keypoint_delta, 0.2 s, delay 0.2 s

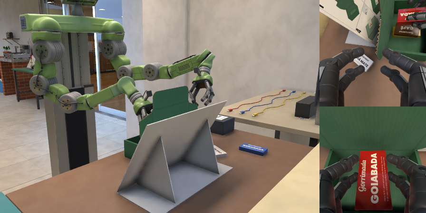R -10 356 1128, 59 62 -51, -66 0 -75, 45, tips 18 -31 147, 18 31 147, -18 33 147, -18 -33 147. L 181 270 1221, -20 73 -66, -83 24 51, 29, tips 18 23 147, 18 -22 147, -18 -22 147, -18 23 147. Base. Camera 484, 0 23 97, 100 1 0

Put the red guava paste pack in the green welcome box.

R501507499497499496503499502t500500500i500500500m500472492r500527492 L500500500503499498496501502t500500500i500500500m500499501r500500500
